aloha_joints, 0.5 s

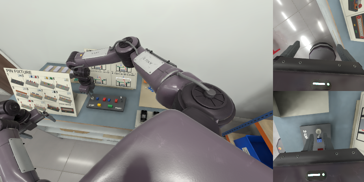R joints 87 22 -109 55 -65 9 93, 638 -182 89, 10 7 -99, 54 -84 0, 28. L joints 39 -8 1 64 -28 -104 32, 621 129 106, 0 0 -100, 0 -100 0, 110. Torso joints 776. Base. Head -49 52. Camera 107 -58 680, 40 -47 -79, -76 -65 0
[0.677, -0.137, 0.011, 1.110, -0.490, -1.816, 0.555, 1.00, 1.523, 0.385, -1.900, 0.964, -1.128, 0.149, 1.630, 0.25, 0.776, 0.000, 0.000, 0.000, -0.864, 0.903]

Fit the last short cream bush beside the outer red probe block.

[0.679, -0.137, 0.012, 1.109, -0.490, -1.817, 0.555, 1.00, 1.629, 0.765, -1.886, 1.468, -1.186, 0.050, 1.712, 0.33, 0.775, 0.000, 0.000, 0.000, -0.863, 0.903]
